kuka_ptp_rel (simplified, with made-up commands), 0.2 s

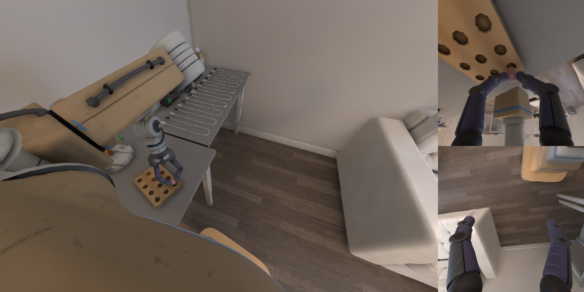R joints -22 139 32 113 -68 39 55, 340 -376 302, 0 0 -100, 0 100 0, 126, tips 0 -74 146, 0 74 147. L joints 100 -2 129 120 65 7 -54, 216 345 46, -19 -32 -93, 85 -52 0, 11, tips 0 16 145, 0 -12 146. Torso joints 481. Base. Head 32 50. Camera 88 41 586, 54 34 -77, 53 -85 0

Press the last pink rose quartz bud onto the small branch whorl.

L: PTP_REL {A1 3.72, A2 -0.49, A3 -4.62, A4 1.64, A5 1.11, A6 5.56, A7 -5.19}
L: GRIP(0.0)
L: SET_thumb({thumb_x 0.0, thumb_y 2.8, thumb_z 1.1})
L: SET_index({index_x 0.0, index_y -3.0, index_z 2.0})
